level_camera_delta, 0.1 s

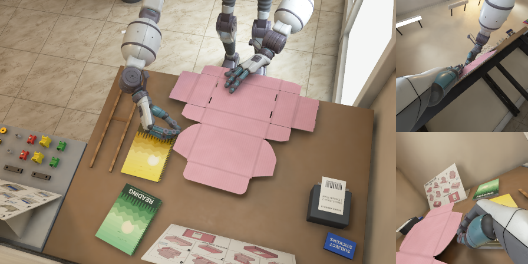R -189 1238 612, 85 47 -25, -29 1 -96, 0, tips 21 53 153, 30 68 154, 6 64 154. L 65 1365 851, -37 69 -62, 46 72 53, 30, tips 71 -128 92, 39 -174 123, 7 -183 133. Base. Camera 2087, -8 90 43, 100 8 0

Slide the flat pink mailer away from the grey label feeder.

R500501500500500500500t500502499i500498500m500500500 L499505493490501504503t500500500i499497496m500496496 B500500500
